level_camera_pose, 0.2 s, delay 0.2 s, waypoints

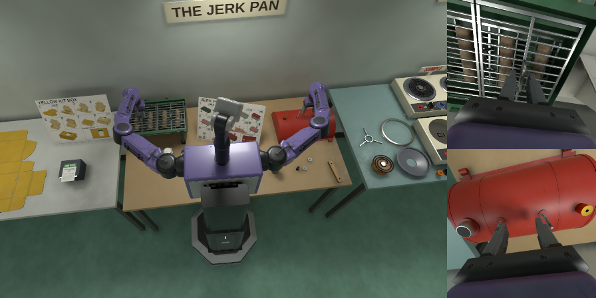R 545 1413 1060, 0 100 0, -99 0 -12, 57. L -528 1413 1024, 1 100 0, -99 1 -12, 25. Base. Camera 1591, 0 88 48, 100 0 0
R636853515500600500401500488057 L368853506501600500401501488025 B500500500

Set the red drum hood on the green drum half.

R636854515500600501401500487094
